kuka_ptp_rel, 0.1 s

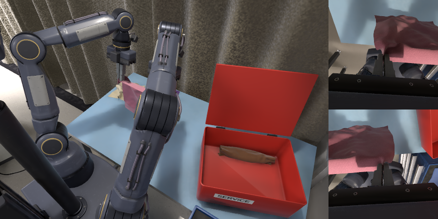R joints -33 33 2 60 -11 111 27, 419 -40 342, -25 -4 -97, 14 -99 0, 2. L joints -22 18 0 75 -11 107 31, 391 156 341, -25 -4 -97, 14 -99 0, 2. Torso joints 515. Base. Camera -23 -434 868, 53 45 -72, 65 -76 0

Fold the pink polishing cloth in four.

R: PTP_REL {A1 -0.07, A2 -0.66, A3 0.03, A4 1.23, A5 0.09, A6 -0.54, A7 0.23}
R: GRIP(0.0)
L: PTP_REL {A1 -0.11, A2 -0.49, A3 0.05, A4 1.03, A5 0.07, A6 -0.50, A7 0.28}
L: GRIP(0.0)
